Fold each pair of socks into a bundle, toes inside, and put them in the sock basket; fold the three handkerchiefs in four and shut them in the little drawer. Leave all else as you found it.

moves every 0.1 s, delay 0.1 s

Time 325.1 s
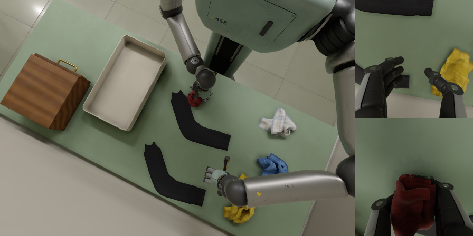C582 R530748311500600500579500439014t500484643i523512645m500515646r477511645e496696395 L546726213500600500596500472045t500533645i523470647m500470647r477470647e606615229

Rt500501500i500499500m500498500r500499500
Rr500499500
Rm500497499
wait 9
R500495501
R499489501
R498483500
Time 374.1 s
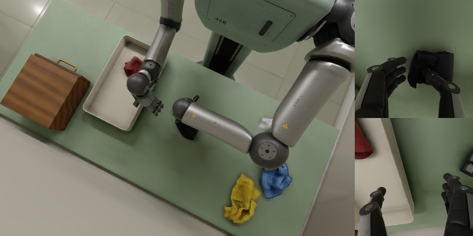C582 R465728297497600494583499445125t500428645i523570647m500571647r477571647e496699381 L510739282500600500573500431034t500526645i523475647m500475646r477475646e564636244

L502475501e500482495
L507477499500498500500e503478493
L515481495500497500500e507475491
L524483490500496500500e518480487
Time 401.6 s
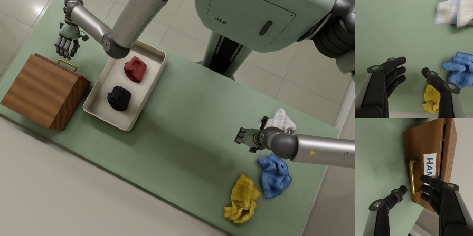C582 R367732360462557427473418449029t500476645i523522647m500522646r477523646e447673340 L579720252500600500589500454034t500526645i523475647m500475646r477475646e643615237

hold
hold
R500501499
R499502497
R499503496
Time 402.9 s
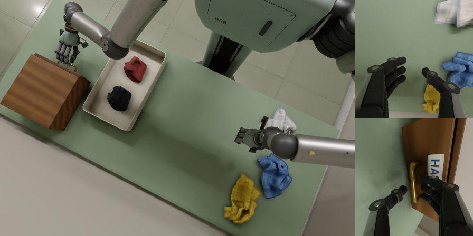C582 R365738354462557427473418449029t500476645i523522647m500522646r477523646e446672339 L579720252500600500589500454034t500526645i523475647m500475646r477475646e643615237

hold
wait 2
Rt500504500i500497500m500497500r500497500
Rt500505500i500495500m500496500r500495500
Rt500505500i500495500m500496500
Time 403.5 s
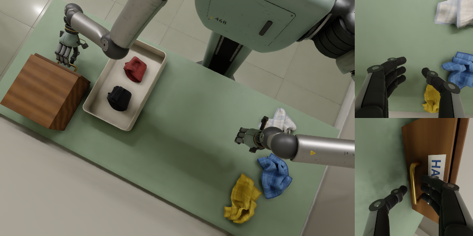C582 R365738354462557427473418449028t500477645i523522647m500522646r477522646e446671339 L579720252500600500589500454034t500526645i523475647m500475646r477475646e643615237

Rt500505500i500495500m500496500r500495500
Rt500505500i500495500m500496500r500495500
Rt500505500i500495500m500496500r500495500
Rt500505500i500495500m500495500r500495500
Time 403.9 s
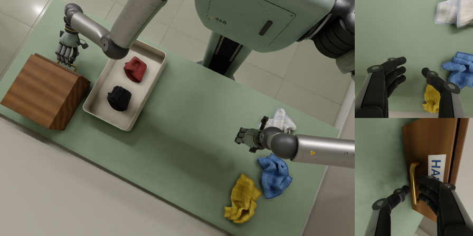C582 R365738354462557427473418449017t500482645i523516647m500517646r477516647e446671339 L579720252500600500589500454034t500526645i523475647m500475646r477475646e643615237

Rt500505500i500495500m500495500r500495500
Rt500505500i500495500m500495500r500495500
Rt500505500i500499500m500495500r500499500
Rt500501500i500499500m500499500r500499500
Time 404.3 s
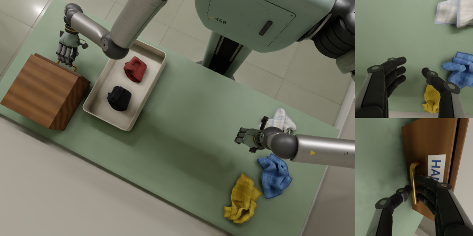C582 R365738354462557427473418449007t500487645i523511647m500512647r477512647e446671339 L579720252500600500589500454034t500526645i523475647m500475646r477475646e643615237

Rt500511495i500493497m500495498r500494497
Rt500521489i500488495m500490495r500488495
Rt500527483i500484492m500486493r500484492
Rt500526484r500485493
Rt500525485i500484493m500486494r500484493
Rt500517491i500486494m500488495r500487495
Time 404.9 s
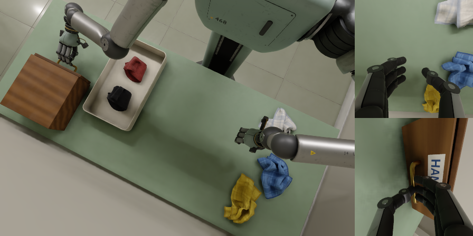C582 R365738355462557428473418449000t500496641i523507645m500507645r477508645e446671339 L579720252500600500589500453034t500526645i523475647m500475646r477475646e643615237

Rt500514493i500491497m500492497r500491497 L500500500
Rt500510495i500493497m500494498r500493497
Rt500507497i500495498m500496499r500495498
Rt500503499i500497499m500498499r500497499
Rt500499501i500499500m500499500r500499500
Rt500498501r500500501
Rm500499500
Ri500499500
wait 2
R500502498
R501502500
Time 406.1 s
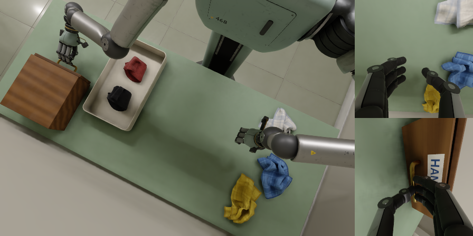C582 R365738355462557428473418449000t500495642i523507646m500509646r477507646e446671339 L579720252500600500589500454034t500526645i523475647m500475646r477475646e643615237

R502502502
R503502504i500499500
R504501505m500499499r500499499
R504501506
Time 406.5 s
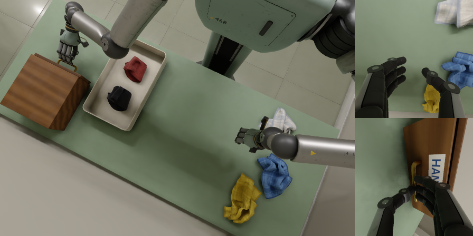C582 R366738356462557427473418449000t500494643i523509647m500510647r477510647e446672340 L579720252500600500589500454034t500526645i523475647m500475646r477475646e643615237

R504501508
R504500508
R504499507t500501500i500497499m500498500r500498500
R504499506t500502499m500497499
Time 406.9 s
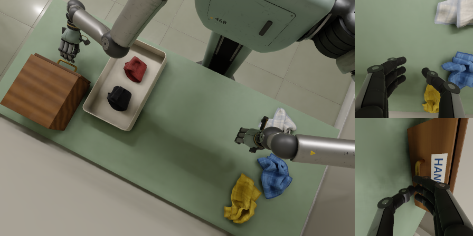C582 R367738359462557427473418449000t500494643i523507646m500510646r477508646e446673341 L579720252500600500589500454034t500526645i523475647m500475646r477475646e643615237

R503499505t500498502i500499501m500498500r500499501
R503499504t500500502i500498501m500496500r500497501
hold
Rt500500501i500499500m500497500r500499500
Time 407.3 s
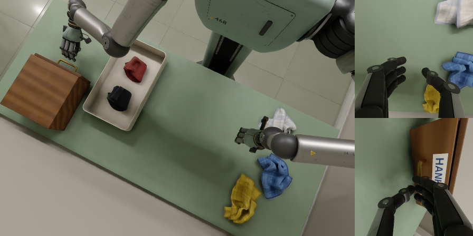C582 R368738361462557427473418449000t500493644i523505647m500509647r477506647e447673342 L579720252500600500589500454034t500526645i523475647m500475646r477475646e643615237

Rt500510495i500493497m500493497r500494497
Rt500506497i500496498m500495498r500496498
Rt500502500i500499500m500497499r500499500
hold
Rr500502501
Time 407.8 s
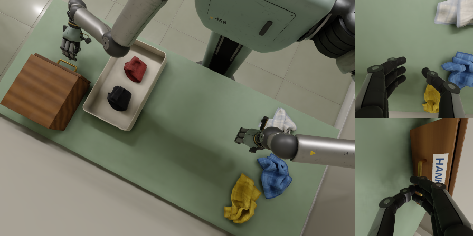C582 R368738360462557427473418449000t500494644i523502646m500509648r477502646e447673342 L579720252500600500589500454034t500526645i523475647m500475646r477475646e643615237

R500498500t500496500i500506501m500501499r500506501
R500498499t500488500i500514501m500508499r500514501
R499497497t500484500i500516500m500510499r500516500
R499496497t500486500i500514500m500511500r500514500
R499496497m500507500r500508500
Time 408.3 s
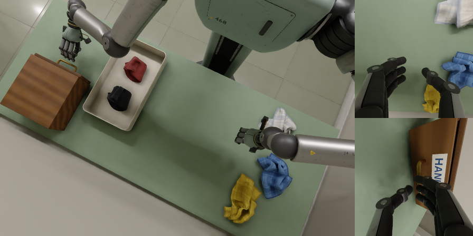C582 R368738360462557427473418449011t500486645i523513647m500514647r477513647e447673341 L579720252500600500589500454034t500526645i523475647m500475646r477475646e643615237

R499496496
R499496496
R499496497
R499497498
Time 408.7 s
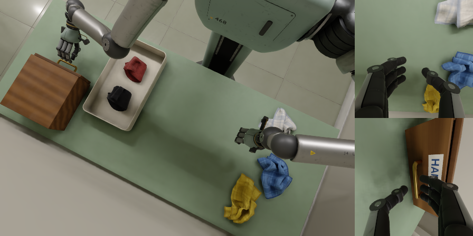C582 R367736358462557427473418449026t500478645i523521647m500521647r477521647e447672340 L579720252500600500589500454034t500526645i523475647m500475646r477475646e643615237

R500497498
hold
hold
hold
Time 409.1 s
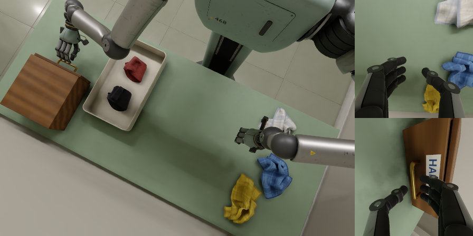C582 R366736357462557427473418449026t500477645i523521647m500521647r477521647e447672339 L579720252500600500589500454034t500526645i523475647m500475646r477475646e643615237

R500501499
R499502498
R498502496
R498503495
R497504494
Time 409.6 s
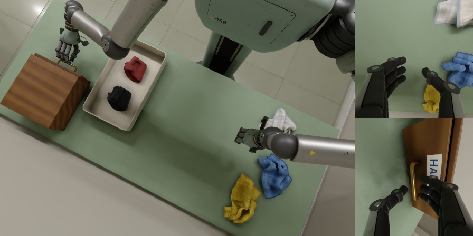C582 R366737356462557427473418449026t500477645i523521647m500521647r477521647e447672339 L579720252500600500589500454034t500526645i523475647m500475646r477475646e643615237

R497505494
R497505494
R498504494
R499502495
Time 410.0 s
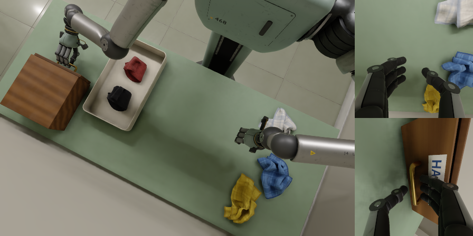C582 R364739353462557427473418449026t500477645i523521647m500521647r477521647e446671339 L579720252500600500589500454034t500526645i523475647m500475646r477475646e643615237

R499502497
hold
hold
hold
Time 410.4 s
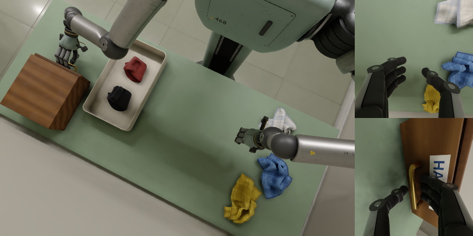C582 R363740351462557427473418449026t500477645i523521647m500521647r477521647e446671339 L579720252500600500589500454034t500526645i523475647m500475646r477475646e643615237

hold
Rt500501500i500498500m500498500r500498500
Rt500504500i500495500m500495500r500495500
hold
Rt500504500i500495500m500495500r500495500
Rt500504500i500495500m500495500r500495500
Rt500504500i500495500m500495500r500495500
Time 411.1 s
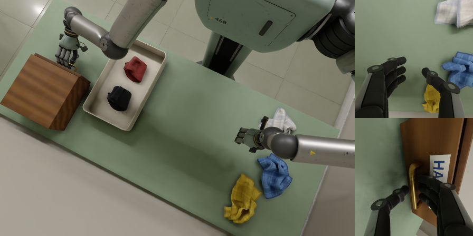C582 R363740351462557427473418449018t500481645i523516647m500517647r477516647e446671339 L579720252500600500589500454034t500526645i523475647m500475646r477475646e643615237

Rt500504500i500495500m500495500r500495500
Rt500504500i500495500m500495500r500495500
Rt500504500i500495500m500495500r500495500
Rt500504500i500495500m500495500r500495500
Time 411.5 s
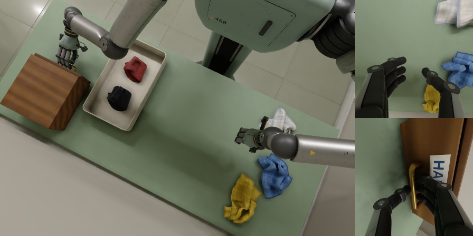C582 R363740351462557427473418449008t500485645i523511647m500511647r477511647e446671339 L579720252500600500589500454034t500526645i523475647m500475646r477475646e643615237

Rt500504500i500495500m500495500r500495500
Rt500504500m500496500
Rt500504500
Rt500505501
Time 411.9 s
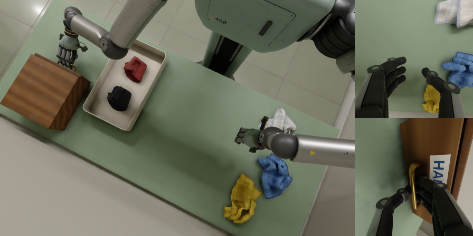C582 R363740351462557427473418449000t500489645i523505647m500506647r477506647e446671339 L579720252500600500589500454034t500526645i523475647m500475646r477475646e643615237

Rt500504498i500497499m500496498r500496498
Rt500514492i500492496m500491496r500491496
Rt500523485i500487493m500486492r500486493
Rt500524484i500487493m500485492r500486493
Rt500523486
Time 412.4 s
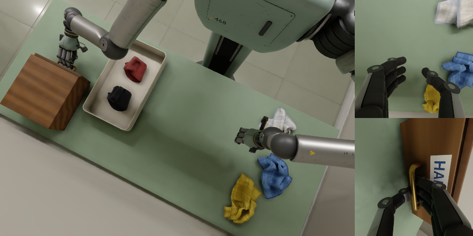C582 R363741351462557427473418449000t500494643i523501645m500503646r477501645e446671339 L579720252500600500589500454034t500526645i523475647m500475646r477475646e643615237

Ri500491496m500485493
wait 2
R503496505
R503496506
R504496508
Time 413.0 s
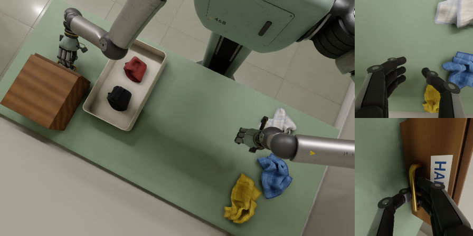C582 R363741350463557427473418449000t500495643i523499644m500506647r477500645e446671339 L579720252500600500589500454034t500526645i523475647m500475646r477475646e643615237

R505496509t500521488
R506497510
R506497511
R506497511t500521487i500491496r500490495
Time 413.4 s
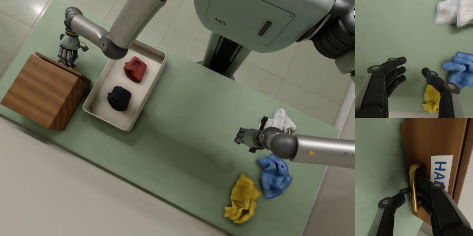C582 R364741352463557427473418449000t500495643i523499644m500506647r477500645e446671339 L579720252500600500589500454034t500526645i523475647m500475646r477475646e643615237

R506497510i500491495
R506498510
R506498511
R506498510m500482491r500490495
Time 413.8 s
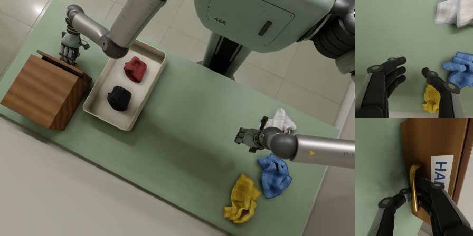C582 R365741355463557427473418449000t500495643i523498644m500506648r477499644e446672340 L579720252500600500589500454034t500526645i523475647m500475646r477475646e643615237

R505498510i500492496
R505498509
R504498507
hold
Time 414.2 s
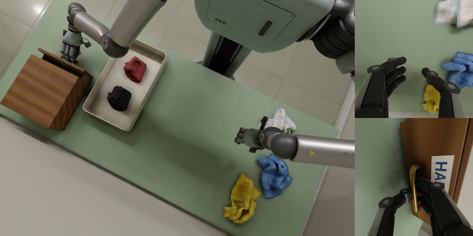C582 R367742357462557427473418449000t500496642i523498644m500507648r477498644e446673341 L579720252500600500589500454034t500526645i523475647m500475646r477475646e643615237

hold
R504498508
R506498511
R507498514
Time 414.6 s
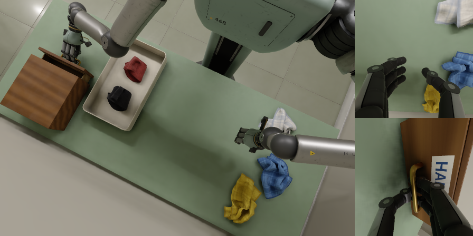C582 R367742358463557427473418449000t500496642i523497644m500507648r477498644e446673342 L579720252500600500589500454034t500526645i523475647m500475646r477475646e643615237

R508498515
R509498518
R510498519
R511497520
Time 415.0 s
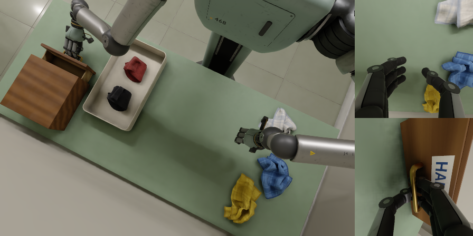C582 R370742363463557427473418449000t500497642i523497644m500507648r477498644e446674344 L579720252500600500589500454034t500526645i523475647m500475646r477475646e643615237

R510497519
R510498519
R511498519
R511497519
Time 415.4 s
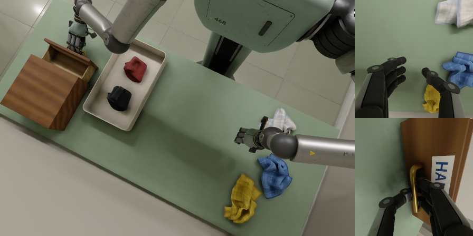C582 R373742370462557427473418449000t500497642i523497644m500507648r477498644e447675347 L579720252500600500589500454034t500526645i523475647m500475646r477475646e643615237

R510497519
R511498519
R511497519
R511497519
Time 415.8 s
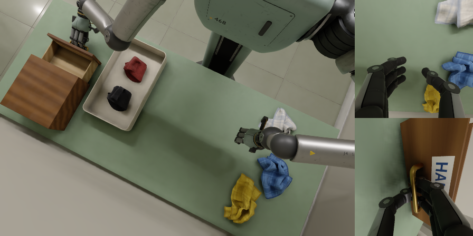C582 R377742376463557427473418449000t500497642i523496643m500507648r477497644e447677350 L579720252500600500589500454034t500526645i523475647m500475646r477475646e643615237

R511497519
R510497518
R509497516
R509497514
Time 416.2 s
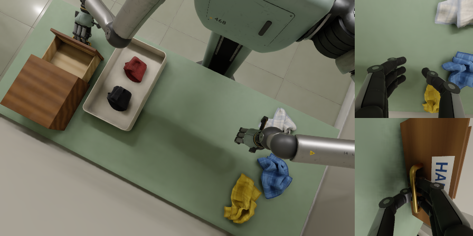C582 R380742383463557427473418449000t500497642i523496643m500507648r477497644e447678354 L579720252500600500589500454034t500526645i523475647m500475646r477475646e643615237

R507498511
R505498508
R504497505
hold
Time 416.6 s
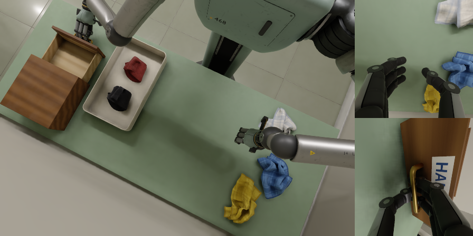C582 R381742385463557427473418449000t500497642i523496643m500508648r477497644e447679356 L579720252500600500589500454034t500526645i523475647m500475646r477475646e643615237

hold
R504497505
R505497507
R505497508
R506497509
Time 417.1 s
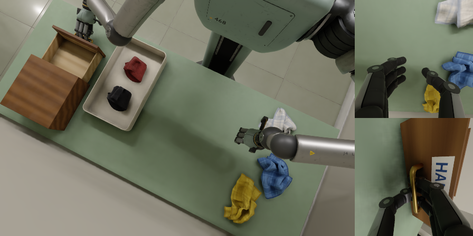C582 R382742386463557427473418449000t500497642i523496643m500508648r477497644e447679356 L579720252500600500589500454034t500526645i523475647m500475646r477475646e643615237

R507497510
R507497511
R507497511
R507497510
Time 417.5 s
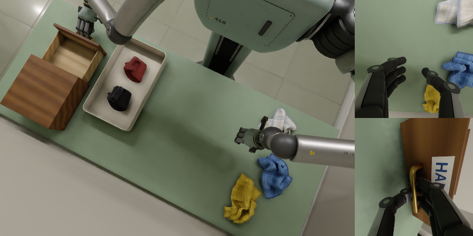C582 R383742389463557427473418449000t500497642i523496643m500508648r477497644e447679358 L579720252500600500589500454034t500526645i523475647m500475646r477475646e643615237

R506497508
R505497507
hold
hold
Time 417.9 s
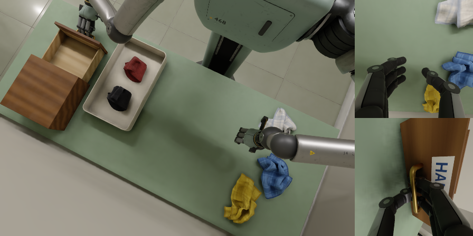C582 R384742391463557427473418449000t500497642i523496643m500508648r477497644e447679359 L579720252500600500589500454034t500526645i523475647m500475646r477475646e643615237

hold
R504497505
R505497506
R505497507i500494497
R506497508
R506497509
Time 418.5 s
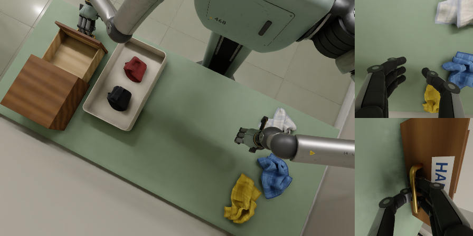C582 R384742392463557427473418449000t500497642i523496643m500508648r477497644e447680360 L579720252500600500589500454034t500526645i523475647m500475646r477475646e643615237

R506497509
R506497508m500480491
R505497506
hold
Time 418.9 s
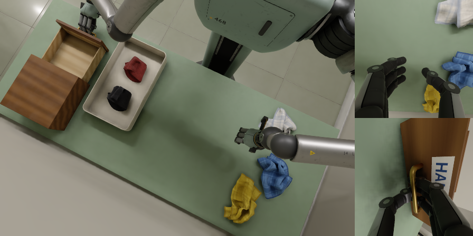C582 R386742394463557427473418449000t500497642i523496643m500508648r477497644e448680362 L579720252500600500589500454034t500526645i523475647m500475646r477475646e643615237

Rr500492496
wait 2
R504497506
R505497507
R506497508
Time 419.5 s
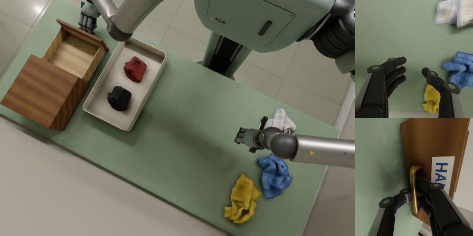C582 R386742395463557427473418449000t500497642i523496643m500508648r477497644e448680362 L579720252500600500589500454034t500526645i523475647m500475646r477475646e643615237

R506497508
R506497508
R505497507
R505497506
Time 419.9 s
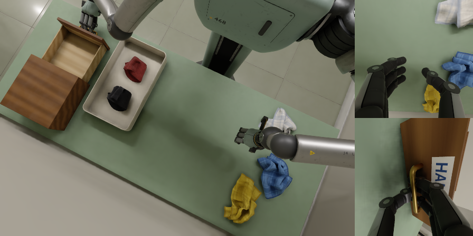C582 R387742396463557427473418449000t500497642i523496643m500508648r477497644e448680363 L579720252500600500589500454034t500526645i523475647m500475646r477475646e643615237

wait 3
R503498503t500510495i500497499m500490496r500496498
R503498502t500501500i500499500m500499500r500499500
R503498502t500499500i500501500m500501500r500501500
hold
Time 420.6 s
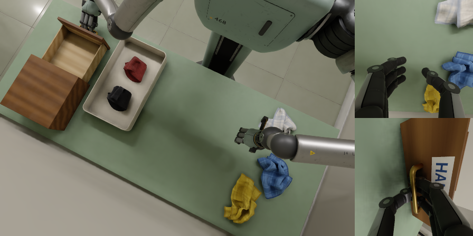C582 R387742397462557427473418449000t500496643i523497644m500509648r477497644e448680364 L579720252500600500589500454034t500526645i523475647m500475646r477475646e643615237

Rt500500499i500501499m500500499r500501499
Rt500499499i500501499m500500499
Rt500496500i500505500m500504500r500505500
Rt500490501i500513501m500507499r500513500
R501499501t500485502i500520501m500509499r500516500
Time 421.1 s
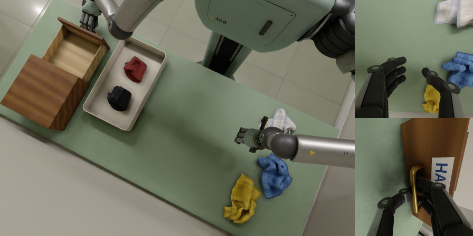C582 R387742397462557427473418449000t500494642i523500644m500511648r477501644e448680364 L579720252500600500589500453034t500526645i523475647m500475646r477475646e643615237

Rt500485502i500519502m500509499r500519502
Ri500512502r500512502
Rt500495501r500506502
Rm500505500
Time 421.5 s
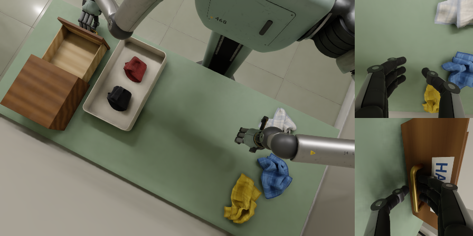C582 R388742397462557427473418449022t500479644i523519646m500518646r477519646e448680364 L579720252500600500589500453034t500526645i523475647m500475646r477475646e643615237

Rr500502501
Ri500503501
R502497501500501501500m500504501r500503501
R503496503501503502500
R504494505502505503500m500502501r500501500
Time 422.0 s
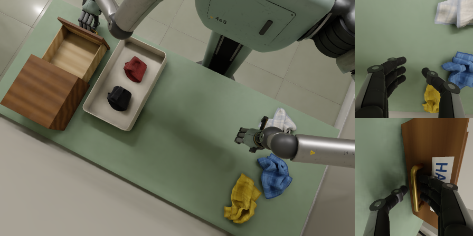C582 R388741398461557428473418449027t500477645i523520646m500521646r477521647e448680364 L579720252500600500589500454034t500526645i523475647m500475646r477475646e643615237

R505492508502506504500m500499500
R507492510502507505500i500499500m500498500e500499492
R507492511502507505500i500499500r500499500
R506491510502507505500
